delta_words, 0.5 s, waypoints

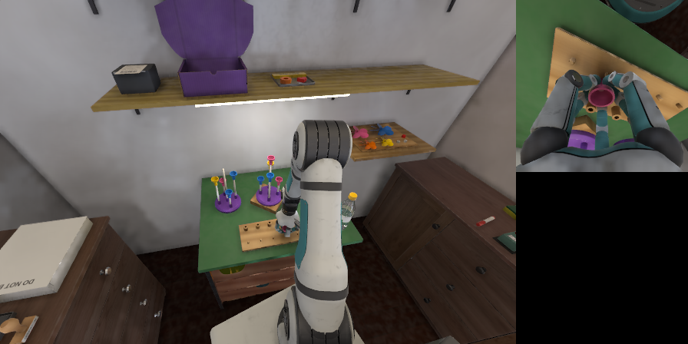R 134 826 524, 0 100 0, -95 0 30, 14, tips 0 -17 146, 15 -5 146, 8 11 145, -8 11 145, -15 -5 145. Base. Camera 1669, 0 66 76, 100 0 0

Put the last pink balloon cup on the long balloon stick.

R up 11 tipaway 0 close 14t500509496i488504494m494491495r507491495l511504495 B500500500
